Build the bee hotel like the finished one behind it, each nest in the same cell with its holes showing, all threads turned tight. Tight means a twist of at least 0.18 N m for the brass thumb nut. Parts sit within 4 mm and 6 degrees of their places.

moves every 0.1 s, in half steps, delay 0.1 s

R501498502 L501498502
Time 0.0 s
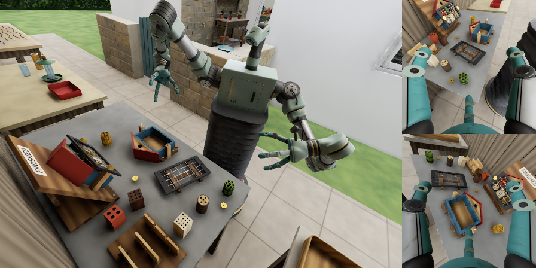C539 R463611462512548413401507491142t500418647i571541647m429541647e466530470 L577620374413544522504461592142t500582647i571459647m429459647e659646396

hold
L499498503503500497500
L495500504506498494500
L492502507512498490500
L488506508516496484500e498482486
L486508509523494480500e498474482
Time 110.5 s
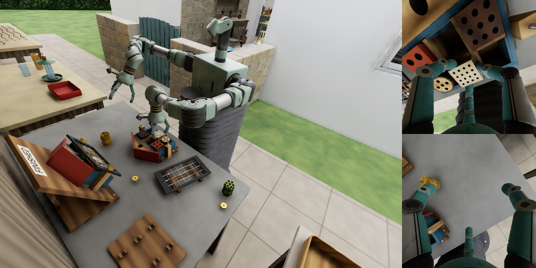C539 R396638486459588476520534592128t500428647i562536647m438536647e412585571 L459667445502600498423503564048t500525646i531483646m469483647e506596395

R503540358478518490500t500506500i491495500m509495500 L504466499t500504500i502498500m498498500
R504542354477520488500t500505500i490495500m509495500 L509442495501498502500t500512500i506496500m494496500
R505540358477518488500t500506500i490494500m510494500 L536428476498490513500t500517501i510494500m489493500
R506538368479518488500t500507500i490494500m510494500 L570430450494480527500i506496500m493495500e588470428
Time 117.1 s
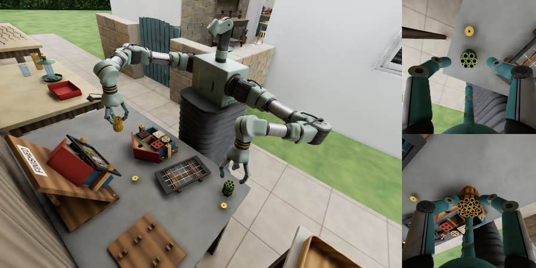C539 R417641436499600501520500598043t500471646i526515646m474515646e417582507 L553654372497599485402494480076t500545647i540477647m460477647e625598389

R648498562499464498500
R639502575499466498500
R628512579499468498500e487518525
R601524569501472497500
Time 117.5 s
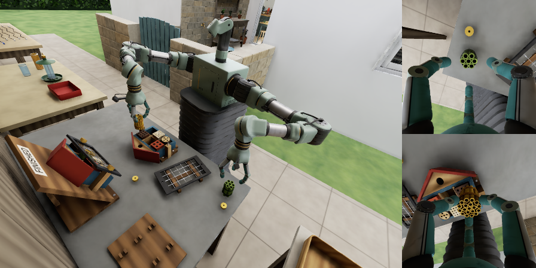C539 R440641447499600500501500600043t500471646i526515646m474515646e414582513 L553654372497599485402494480076t500545647i540477647m460477647e625598389

R568540548501480497500
R536540526501486497500
R514532512m519488491
R506516506
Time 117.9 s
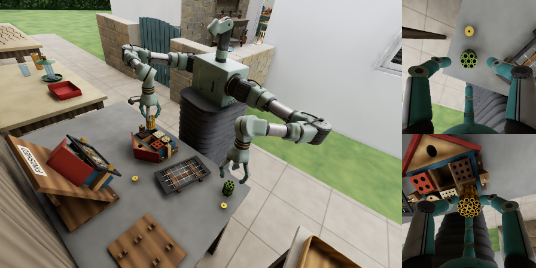C539 R449647453500600500491500600043t500471646i526515646m474515646e413585514 L553654372497599485402494480076t500545647i540477647m460477647e625598389

hold
hold
hold
hold
R499508503498500501500
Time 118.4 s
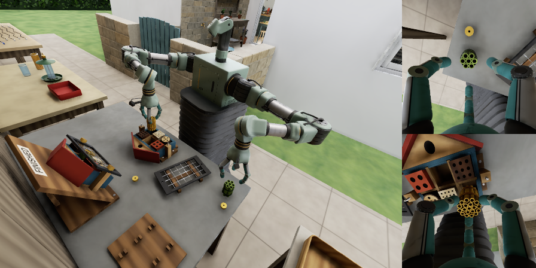C539 R449648453500600501490499600043t500471646i526515646m474515646e413587514 L553654372497599485402494480076t500545647i540477647m460477647e625598389

R499518504
R499524504
R499524504
R501526502
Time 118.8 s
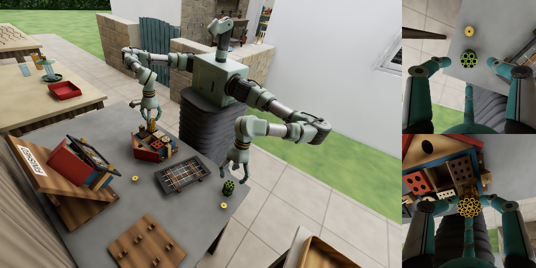C539 R449651453500600500490500600043t500471646i526515646m474515646e413589514 L553654372497599485402494480076t500545647i540477647m460477647e625598389

R501530504i482488491
R501536502
R501540502
R501542504
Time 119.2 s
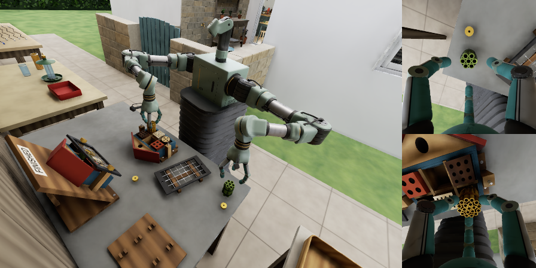C539 R449657453500600500490500600043t500470646i526514646m474515646e413592514 L553654372497599485402494480076t500545647i540477647m460477647e625598389

R501542504
R501536502
R501530504
R501518502
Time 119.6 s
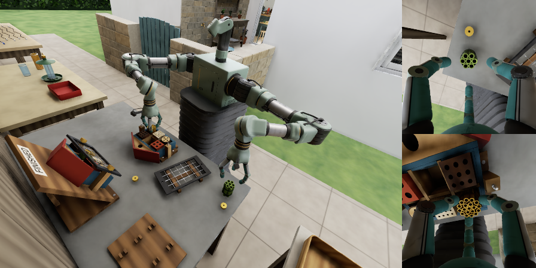C539 R449664453500600500490500600043t500470646i526514646m474515646e412597513 L553654372497599485402494480076t500545647i540477647m460477647e625598389

hold
hold
hold
Rt500512496i486492494m514491494 L499516496508500498500t500496500i496502500m504502500
R499496503t500504499i495497499m505497499 L499536490518500496500t500495500
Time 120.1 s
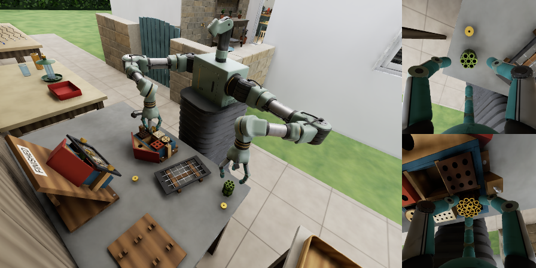C539 R449665453500600500490500600043t500470646i526514646m474515646e413598513 L553654372497599485402494480076t500545647i540477647m460477647e625598389

R499494503t500499500i501500500m499500500 L498556488523500495500t500495500i496502500m504503500
R499490503t500498500i502501500m498501500 L498564488524500497500t500495500i496503500m504503500
R501476502t500497500i503501500m498501500 L500560494518500496500t500495500i496503500m504503500
R501460504t500496500i504502500m497502500 L499548498t500495500i496503500m505502500
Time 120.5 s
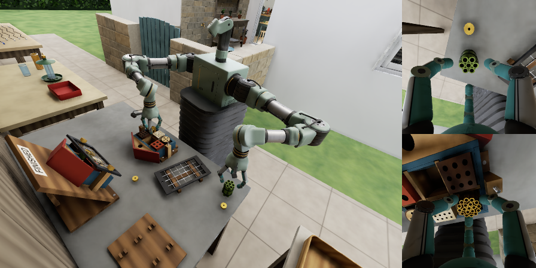C539 R449665453500600500490500600048t500468647i527516647m472516647e412598513 L553662370499600495402498479066t500540647i536479647m464480647e622598387

R501446504t500489500i510506500m491506500 L501528502t500495500i495502500m505502500
R501438504 L501512504t500495500i495502500m505502500
R501442504i506504500 Lt500495500i495502500m505503500
R501450502 Lt500495500i496503500m505503500
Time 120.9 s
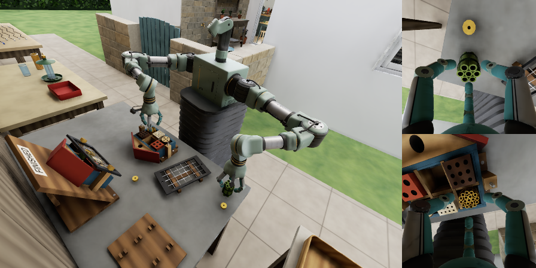C539 R449658453500600500490500600066t500459647i535520647m465520647e412593514 L553669370500600500402500479053t500533647i530482647m470482647e620599386

R501468504 Lt500495500i496503500m505503500
Lt500499500i499501500m501501500
Lt500494498i492504497m508505497
Lt500488496i485509494m515509494
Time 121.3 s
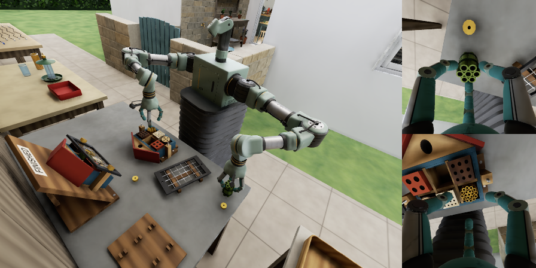C539 R449652453500600500490500600070t500457647i537522647m463522647e413589514 L553669370500600500402500479046t500530647i528484647m473484647e620599386

Lt500484494i480512491m520512491
Li481511492
R487494512495502504500
R463490530487506512500 L501492502
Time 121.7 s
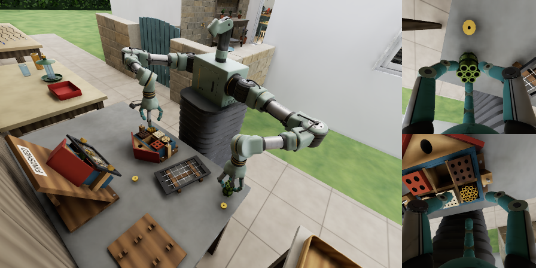C539 R449652453500600500490500600070t500457647i537522647m463522647e413589514 L553669370500600500402500479043t500528646i527485646m474485646e620599386

R435486552476512524500 L501476502
R411484570465516534500 L499448504
R396480583458520539500 L497412505500496500500
R386478591458522539500 L492376509500488500500
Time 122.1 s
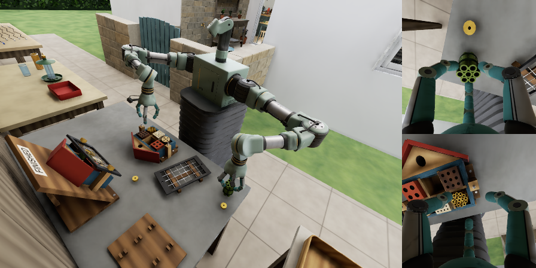C539 R438650460487598487496513599071t500457647i537522647m463522647e408588532 L553664370500600500402500479043t500528646i527485646m474485646e621598387

R379476595470524532500 L470366518500482500500
R375474594490524520500 L434380536500478500500e434466462
R373474590502526512500 L395414554500478500500e399458446
R378476585505524509500 L369450564500478500500e372454440
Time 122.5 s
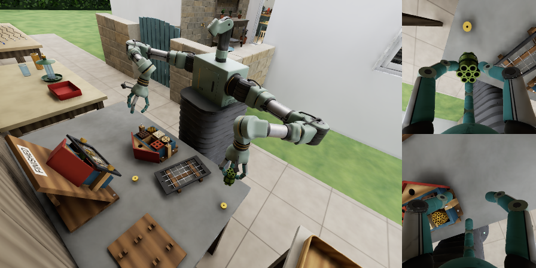C539 R420647473469592474504528596071t500457647i537522647m463522647e408588551 L549647372500600500404500471043t500528646i527485646m474485646e618596385

R391482579499522511500 L357476571500476500500
R412484568493516513500 L353490574500476500500
R440486548493512511500 L353496578502476499500
R467490529 L353496578500476500500
